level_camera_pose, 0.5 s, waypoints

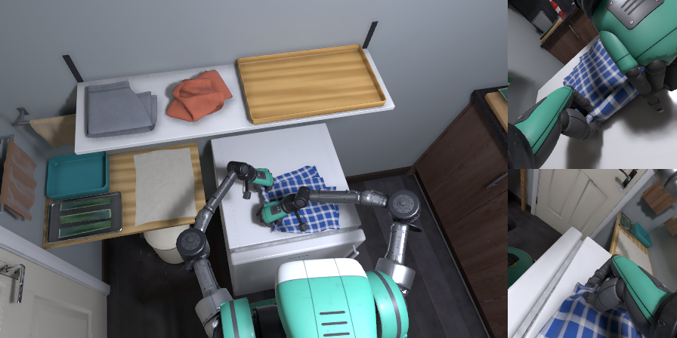R 117 1326 460, 0 100 0, -98 0 -18, 2, tips 14 30 124, 21 46 124, 4 49 124, -12 47 121, -28 90 109. L 92 1327 607, 0 100 0, -99 0 -16, 1, tips 15 -34 124, 20 -50 125, 3 -50 125, -12 -47 122, -28 -90 109. Base. Camera 1360, 4 88 47, 100 -4 0
R529832365500600500402500482002t500500500i500500500m500500500r500500500l500500500 L523832402500600500401500484001t500500500i500500500m500500500r500500500l500500500 B500500500

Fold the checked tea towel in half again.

R529832365500600500402500482044t501483501i501532502m500532502r499536502l501496500 L522832401500600500401500484042t500521501i500473501m501471501r498469500l500504501
